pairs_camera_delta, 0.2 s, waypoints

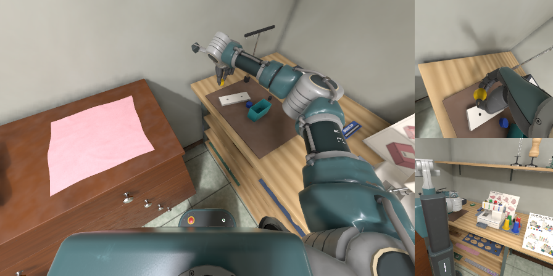R 69 -290 687, 0 51 86, 42 -78 46, 25, tips 15 24 124, 24 64 125, 6 64 126, -10 43 56, -22 41 51. Base. Head 0 59. Camera 541, 0 -51 -86

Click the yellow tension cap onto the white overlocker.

position x=+1 y=+1 z=+0 rotation rx=-0.4 ry=+0.1 rz=+0.0 grip=-15 thumb thumb_x=+1 thumb_y=+10 thumb_z=-2 index index_x=-1 index_y=-4 index_z=-1 middle middle_x=+0 middle_y=-6 middle_z=-2 ring ring_x=+0 ring_y=+0 ring_z=+0 little little_x=+1 little_y=-1 little_z=+1 | base forward=+0 left=+0 turn_left=-2.7
